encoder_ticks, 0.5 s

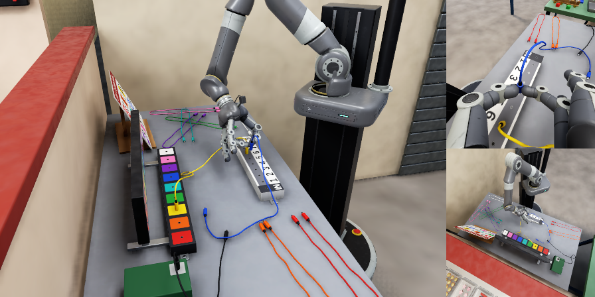R joints 71 39 10 124 16 72 -90, 340 -175 912, 29 74 -61, 93 -36 0, 4, tips 0 -15 159, 30 94 177, 0 12 161, -30 94 177. Torso joints 779. Base. Camera 1370 367 1535, -74 -47 -48, -53 85 -1
2858,2490,2162,3457,2229,2872,1019,4,0,-15,159,30,94,177,0,12,161,-30,94,177,779,0,0,2048

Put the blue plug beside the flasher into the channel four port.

2854,2532,2157,3446,2244,2835,1014,0,0,3,146,30,93,177,0,-16,142,-30,93,176,779,0,0,2048
